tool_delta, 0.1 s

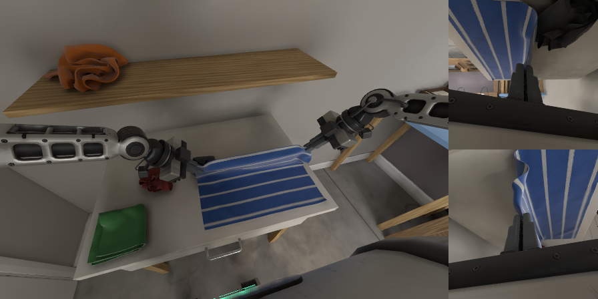R 291 407 369, -46 88 10, 15 19 -97, 2. L -79 418 284, 58 79 20, -10 -17 98, 2. Base. Head -14 49. Camera 1344, 0 75 66, 100 0 0

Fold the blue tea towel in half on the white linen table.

R502516499500500500498 L499488501500500500498
